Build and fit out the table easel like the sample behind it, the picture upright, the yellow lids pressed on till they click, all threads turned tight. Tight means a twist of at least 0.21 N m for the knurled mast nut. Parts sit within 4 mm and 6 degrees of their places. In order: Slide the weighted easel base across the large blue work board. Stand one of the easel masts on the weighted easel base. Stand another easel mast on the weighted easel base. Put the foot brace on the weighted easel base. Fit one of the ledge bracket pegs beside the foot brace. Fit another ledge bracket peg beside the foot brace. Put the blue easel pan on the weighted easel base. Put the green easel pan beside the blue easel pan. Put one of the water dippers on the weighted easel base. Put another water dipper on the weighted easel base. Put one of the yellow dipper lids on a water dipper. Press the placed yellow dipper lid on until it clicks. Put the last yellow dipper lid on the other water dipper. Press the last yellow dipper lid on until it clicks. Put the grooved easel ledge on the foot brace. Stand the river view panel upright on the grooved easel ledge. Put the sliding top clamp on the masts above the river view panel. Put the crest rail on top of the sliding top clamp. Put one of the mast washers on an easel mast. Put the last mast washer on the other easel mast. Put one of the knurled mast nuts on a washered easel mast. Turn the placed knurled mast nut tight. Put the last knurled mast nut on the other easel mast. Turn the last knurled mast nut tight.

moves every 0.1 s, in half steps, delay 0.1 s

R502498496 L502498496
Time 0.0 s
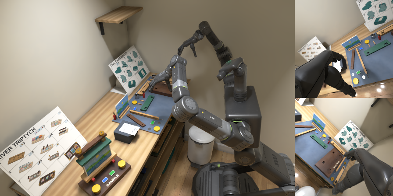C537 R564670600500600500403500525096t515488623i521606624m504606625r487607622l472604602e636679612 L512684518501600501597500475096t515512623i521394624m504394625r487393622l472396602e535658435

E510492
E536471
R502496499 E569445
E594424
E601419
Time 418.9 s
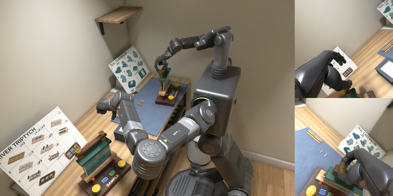C537 R515687580501600500410501544019t516529625i524563625m506564625r490541557l478542551e612641593 L441672452480596517575527439055t515488624i523418625m507418625r490460566l478461560e494638354

R498498499499618502500e393452495
R498498499499622502500
R500498500500622500500e381456478
R500500500501622498500e387448467
R501498498501602498500e412452466
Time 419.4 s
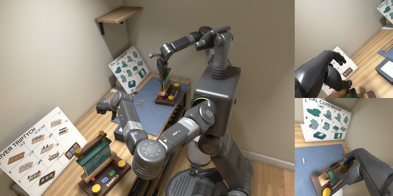C537 R515687581499600500489500599019t516529625i524563625m506564625r490542556l478542551e588631592 L440672452480596517575527439055t515488624i524418625m507418625r490460566l478461560e494638354

R503498499501558498500
Rt500510497i499496499m500495498r500501500
R504498502t500508498
hold
Rt501507498i499497499m500496498
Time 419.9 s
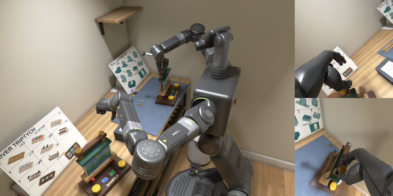C537 R515687580501600501535499594020t515529625i524563625m506564625r490543556l478542551e576625588 L440672452480596517575526439055t515488624i524418625m507418625r490460566l478461560e494638354

R501498498500498500500t500503500i500499500m500499500
R499496497499496502500t500499500i500501500m500501500
R499496497499486502500i500501500m500501500
R500496500500474500500t500498500i500502500m500502500
R502498501500442500500t500498500i500502500m500502500
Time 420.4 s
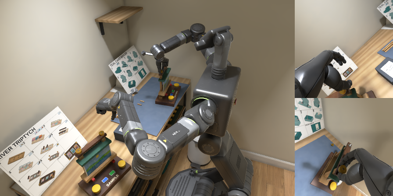C537 R514687580500600500531500595023t515527625i524564625m506566626r490543556l478542551e577625588 L440672452480596517575527439055t515488624i524418625m507418625r490460566l478461560e494638354

R503498499500410500500t500495500i500505500m500505500r500499501l500500501e577514521
R503500499500390500500i500505500r500498503l501498503
R504498500500386500500i500504500r500497504l500499503e611536521
R504498502500384500500r500499506l501498505
R503498499499386502500i500501500
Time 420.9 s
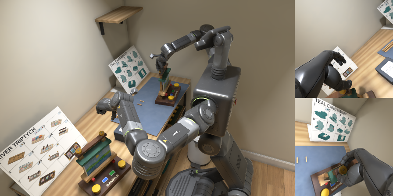C537 R514687580501600500459500591033t515522625i524570625m506571626r490541559l478540554e595630592 L440672452480596517575527439055t515488624i523418625m507418625r490460566l478461560e494638354

R500498500499392502500r500499503l500500503
R500500500500396500500r500500502l500500502
R499500502500402500500r500500502l500500502e542526497
R499500502497404501500
R499498502497406501500r500500502
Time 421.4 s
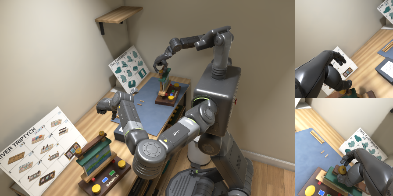C537 R514687580501600501402501522034t515522625i524571625m506571626r490540565l478539559e614641593 L441672452480596517575527439055t515488624i524418625m507418625r490460566l478461560e494638354

R500498500500406500500
R500498500500406500500e467510508
R500498500500400500500
R500500500500390500500
R498498499500384500500
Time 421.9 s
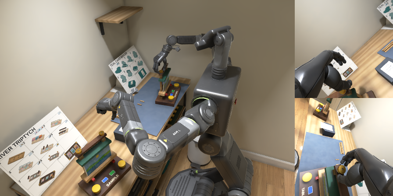C537 R515687580501600500417501444034t515522625i524571625m506571626r490540566l478539559e609643594 L441672452479596517575527439055t515488624i523418625m507418625r490460566l478461560e494638354

R499498497500384500500
R499498497500384500500e394492493
R501500498500386500500e397486486
R501498498500418500500
R501498498501460498500
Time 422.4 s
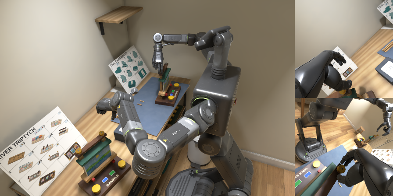C537 R514687580500600500502500400034t515522625i524571625m506571626r490540566l478539559e585642594 L440672452480596517575526439055t515488624i524418625m507418625r490460566l478461560e494638354

hold
hold
R504498502500500500500
hold
hold
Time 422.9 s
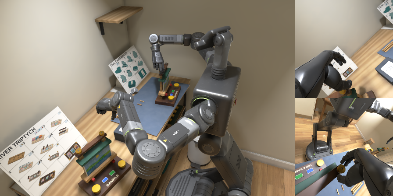C537 R514687580500600500519500402034t515522625i524571625m506571626r490540566l478539559e580641593 L441672452480596517575527439055t515488624i524418625m507418625r490460566l478461560e494638354

R505500498500502500500t500505500i500496500m501495500
R509500500502504501500t500506500i500490500m501494500
R509500500502508501500t500506500i500495500m500494500
R506498501500510500500t500506500i500494500m500494500
R503498499500516500500t500502499i500498499m500499499e513494502
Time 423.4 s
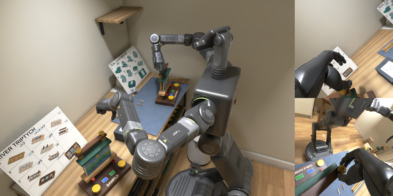C537 R515687580500600501516501401023t515527625i524564626m506566626r490540566l478539559e582641593 L440672452480596517575527439055t515488624i524418625m507418625r490460566l478461560e494638354

R502498501500524500500t501506498i499496499m500497498r500500499
R502498501500538500500t502511496i499495498m500495497r500500497l500500497
R503498499499554502500t502514496i499494498m499493497l501500497
R503498499499582502500r500500497e577502508
R503498499502606501500t502512497r500500497l501501498
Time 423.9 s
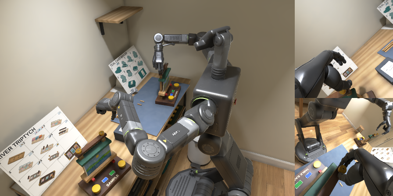C537 R515687580500600500483500401020t515529624i524563625m506565625r490540564l479539557e589641594 L440672452480596517575526439055t515488624i523418625m507418625r490460566l478461560e494638354

R503498499502618501500m500494498l500500498
R503498499499616502500r500500497l500500498
R500498500499608502500r500500497l500500498
R498498499499600502500
R498498499502596501500r500501497l500501498e539500493
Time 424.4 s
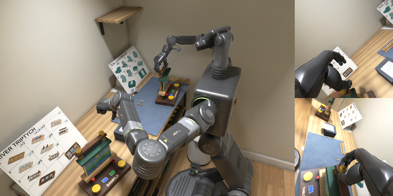C537 R515687580501600500410501457020t514529624i524563625m506564625r491540559l479540554e611644594 L441672452480596517575527439055t515488624i524418625m507418625r490460566l478461560e494638354

R498498499502594501500
R498498499500594500500
R498498499500596500500r499501499l500501499
R500498500500600500500e462472503
R500498500500606500500
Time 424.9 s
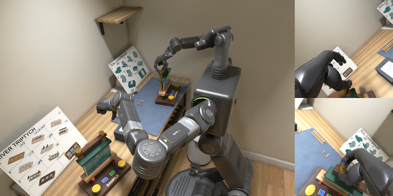C537 R515687580501600500407501536020t514529624i524563625m506564625r490541557l478541551e614643593 L441672452480596517575527439055t515488624i524418625m507418625r490460566l478461560e494638354

R500498500500614500500t503512497i498494498r500502499
R498498499502618501500e391446494
R498498499502622501500
R500498500500624500500
R501498498498624499500e386456469
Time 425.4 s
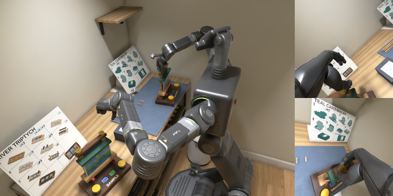C537 R515687580499600500479500598020t515529624i524563625m506564625r490543556l478542551e593632593 L441672452480596517575527439055t515488624i524418625m507418625r490460566l478461560e494638354

R501498498499606497500e410442461
R501498498501564498500
R502498501
hold
hold
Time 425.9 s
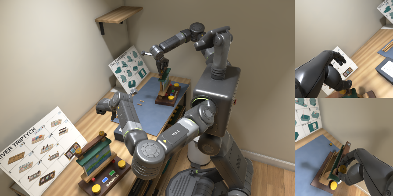C537 R514687580500600501537499593020t515529624i524563625m506564625r490543556l478542551e576623587 L440672452480596517575526439055t515488624i524418625m507418625r490460566l478461560e494638354

hold
hold
R499496497500498500500t501507498i499496499m500497499
R499496497500494500500t500501500i500499500m500499500
R499496497500486500500t500499500i500501500m500501500
R500496500500470500500t500499500i500502500m500502500e520498506
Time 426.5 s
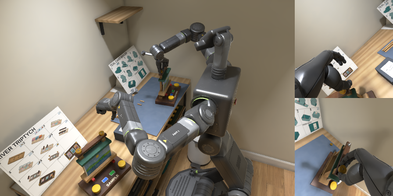C537 R514687580500600500536500593021t515528624i524564625m506565625r490543556l478542551e576623587 L440672452480596517575527439055t515488624i524418625m507418625r490460566l478461560e494638354

R502498501500436500500t500498500i500502500m500502500
R504498502500402500500t500497500i500502500m500502500e587514524
R504500500500382500500t500496500i500505500m500504500r500498502l500499502
R504498500499376502500m500504500r500499504l501498503
R504498500499380502500i500504500r500497504l501498505e617558517
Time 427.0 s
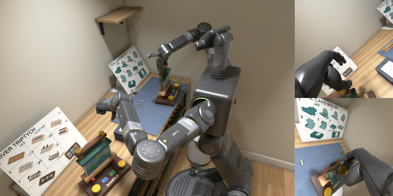C537 R514687580501600500475500597028t515525624i524567625m506568625r490543556l478541552e590626591 L440672452480596517575526439055t515488624i524418625m507418625r490460566l478461560e494638354

R502498501500386500500t500499500r500499505l500499503
R500498500500392500500r500500504
R500500500499398502500r500500504l500500502
R500498500499404502500r500500502
R500500500497406501500r500500502e519514498
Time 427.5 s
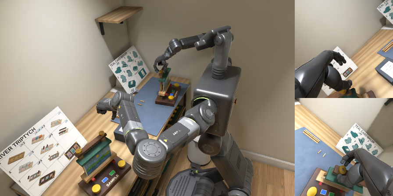C537 R514687580501600501406500534033t515523624i524571625m506571625r490541563l478539556e613639593 L441672452480596517575527439055t515488624i524418625m507418625r490460566l478461560e494638354

R499498502498408499500r500500502l500500502
R499498502500408500500e479508505
R499498502500404500500e461518510
R500500500500400500500l501500501
R500500500500390500500
